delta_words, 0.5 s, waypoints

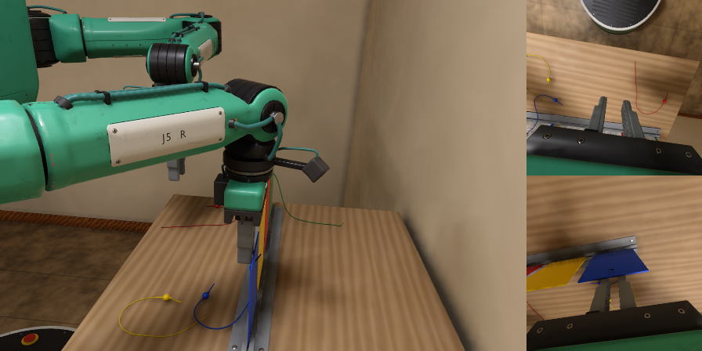R -12 323 492, -1 100 0, -10 0 -100, 14. L -161 302 733, 0 100 0, 12 0 99, 24. Camera 465, 2 38 92, 100 -4 0

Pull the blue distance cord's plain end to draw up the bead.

R left 1 up 19 tipaway 0 open 26 L right 0
